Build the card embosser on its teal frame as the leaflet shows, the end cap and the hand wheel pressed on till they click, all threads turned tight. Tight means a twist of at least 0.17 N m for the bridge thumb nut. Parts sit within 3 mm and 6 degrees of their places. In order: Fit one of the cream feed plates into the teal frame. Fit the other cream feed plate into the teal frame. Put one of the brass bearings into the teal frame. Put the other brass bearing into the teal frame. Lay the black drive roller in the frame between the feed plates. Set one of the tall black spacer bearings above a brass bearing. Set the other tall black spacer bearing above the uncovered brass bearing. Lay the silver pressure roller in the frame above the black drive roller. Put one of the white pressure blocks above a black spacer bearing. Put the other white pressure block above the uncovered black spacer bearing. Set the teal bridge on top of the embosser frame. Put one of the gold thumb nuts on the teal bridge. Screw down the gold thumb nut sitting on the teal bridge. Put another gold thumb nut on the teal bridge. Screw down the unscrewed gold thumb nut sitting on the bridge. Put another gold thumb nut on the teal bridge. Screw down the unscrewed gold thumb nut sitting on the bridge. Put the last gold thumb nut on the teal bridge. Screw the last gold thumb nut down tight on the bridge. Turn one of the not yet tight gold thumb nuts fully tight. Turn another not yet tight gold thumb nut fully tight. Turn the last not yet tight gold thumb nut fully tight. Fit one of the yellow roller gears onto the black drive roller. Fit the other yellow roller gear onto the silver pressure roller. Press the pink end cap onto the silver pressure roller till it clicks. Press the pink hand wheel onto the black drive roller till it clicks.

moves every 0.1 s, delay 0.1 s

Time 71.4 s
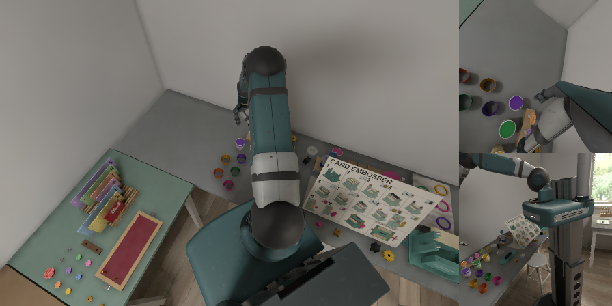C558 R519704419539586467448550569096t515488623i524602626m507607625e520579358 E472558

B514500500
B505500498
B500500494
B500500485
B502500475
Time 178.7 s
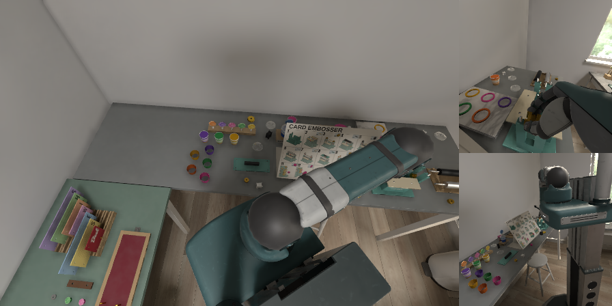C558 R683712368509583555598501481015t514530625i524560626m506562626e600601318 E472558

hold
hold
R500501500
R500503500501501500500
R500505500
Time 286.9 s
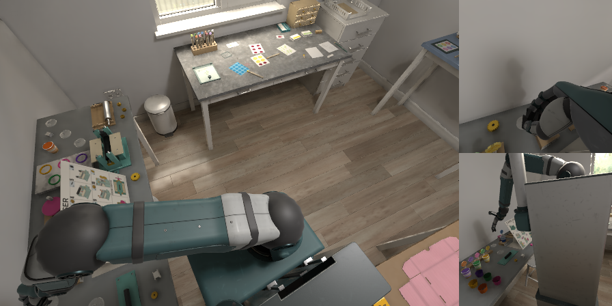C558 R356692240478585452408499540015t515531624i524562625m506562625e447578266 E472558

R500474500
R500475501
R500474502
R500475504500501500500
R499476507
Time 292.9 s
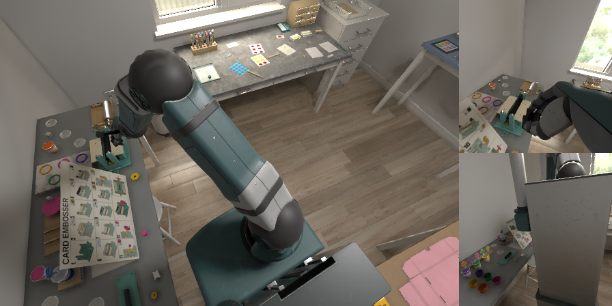C558 R391667374449585486471499596015t515531624i523562625m506562625e473556321 E472558

hold
R501500501
hold
R501501501
R505506506500501500500
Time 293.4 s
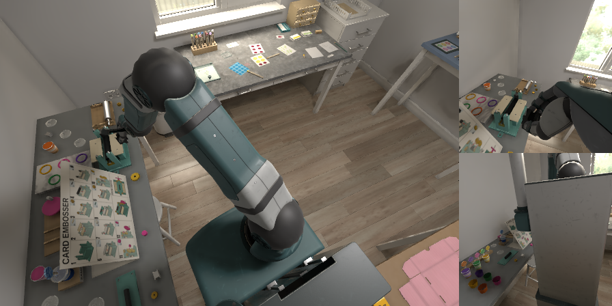C558 R393668376449585486473499596015t515531624i523562625m506562625e474557322 E472558

R510513511500502500500t500515496i499492498m500493498
R511519512500503500500
R509523509
R505524506500501500500
R503525504500501500500
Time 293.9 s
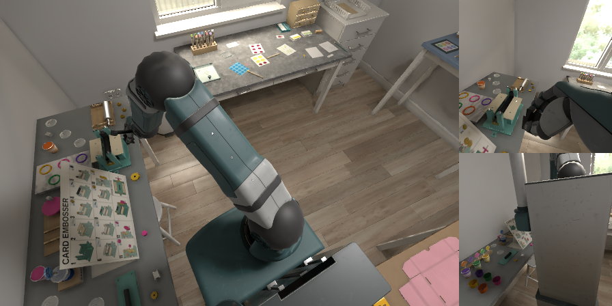C558 R397677380449585488476499597015t513531624i523561625m506562626e471563327 E472558

R502525502
R502526501
R501525501
R501525500
R501523500
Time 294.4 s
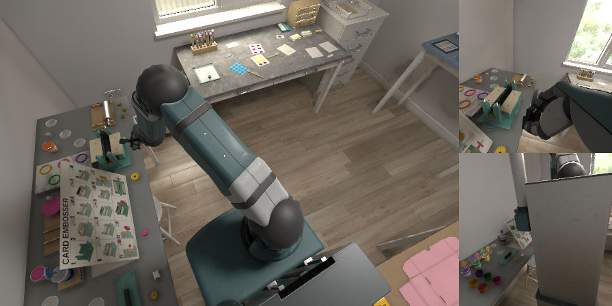C558 R398689381448585489477499597015t513531624i523561625m506562626e468571330 E472558

R501520500t503515495m500492496
R501512500
hold
hold
R500499501
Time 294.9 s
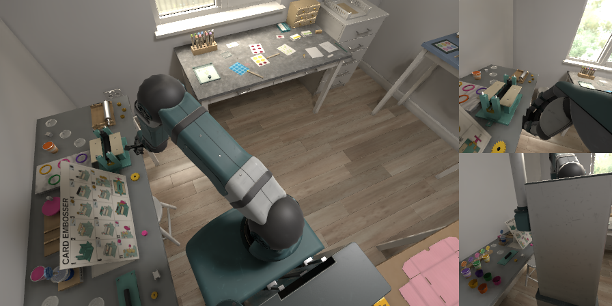C558 R398697381448585489477499597015t514531624i523561625m507562625e466577332 E472558

B501500501
B510500509
R500500500 B524500520
R498501501 B534501530
B534501531
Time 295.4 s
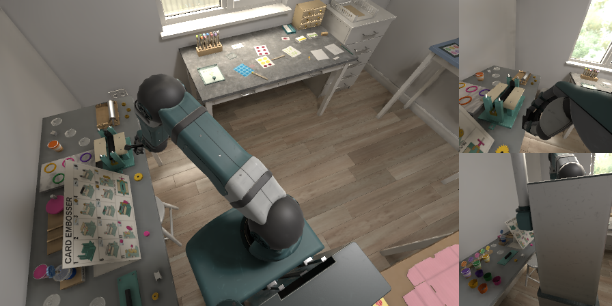C558 R398697382448585489477498597015t514531624i523561625m507562625e466577332 E472558

B523501521
R502498498
R504497497
hold
hold
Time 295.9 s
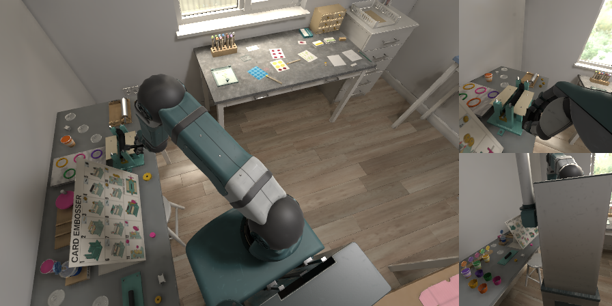C558 R398697382448585489477499597015t514531624i523561625m507562625e465577333 E472558

hold
hold
hold
hold
hold
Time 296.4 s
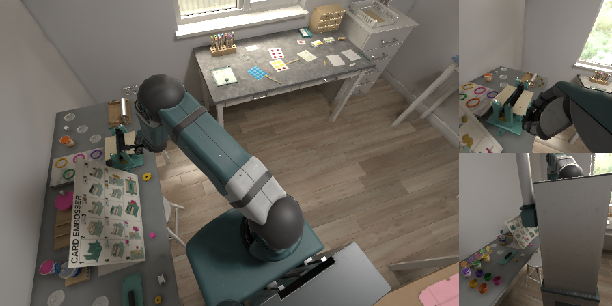C558 R398697381448585489477499597015t514531624i523561625m507562625e466577333 E472558

hold
hold
hold
R492487502
R482478505500499500500
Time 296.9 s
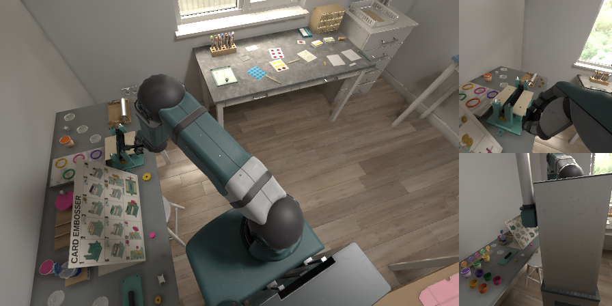C558 R397695382448585488476499597015t514531624i523561625m507562625e466576332 E472558

R466485508500497500500
R453500510500497501500
R446509510500496501500
R447513509500497501500
R457521506500497501500
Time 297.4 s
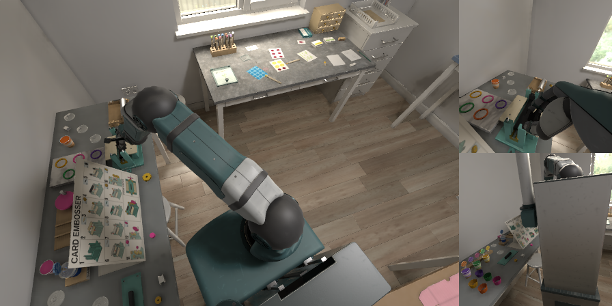C558 R374695386449584485471499596015t514531624i523561625m507562625e459588330 E472558

R470529504
R484531503500499501500
R494526501
R500515500t503515495m499493497
hold
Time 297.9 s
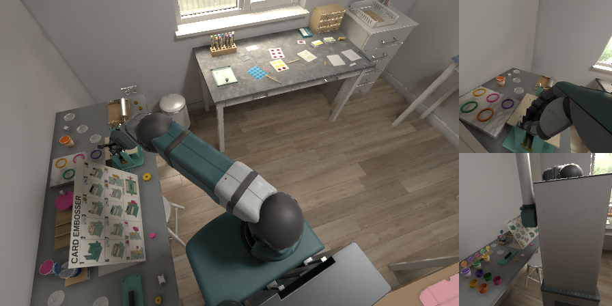C558 R365708387448584484469499595015t515531624i523562625m507562625e455605331 E472558

hold
hold
hold
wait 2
R501502500
R501503500501500501500
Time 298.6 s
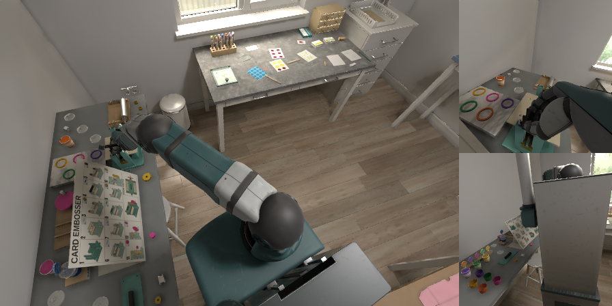C558 R365708387448584484469499595015t515531624i523562626m506562625e455605331 E472558

R500504500
R500505500500500500500
hold
hold
hold
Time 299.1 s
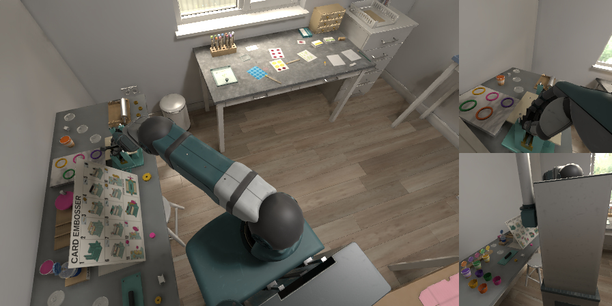C558 R365710387448584485469498595015t515531624i523562626m506561625e455607331 E472558

R501507500
R501515500
R500520500
R500519500
R500518500
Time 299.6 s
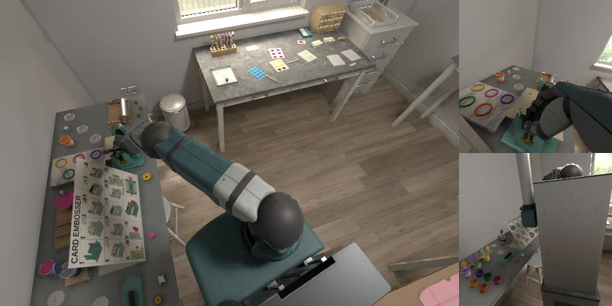C558 R365717387448584485469498595015t515531624i523562626m506562625e455614331 E472558

R501518500
R501517500
R500513500
R500507500
hold
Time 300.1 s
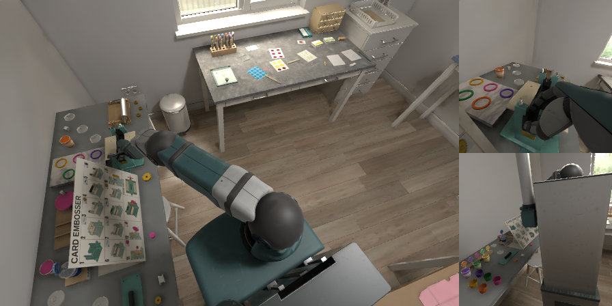C558 R365724387448584485469498595015t515531624i523562626m506562625e456621331 E472558

hold
Rt501511497i500494498m500495498
Rt500504499i500498499m500498499
Rt500499500i500501500m500501500
R500500500t500497500i499503500m500503500
Rt500495500i499505500m500505500
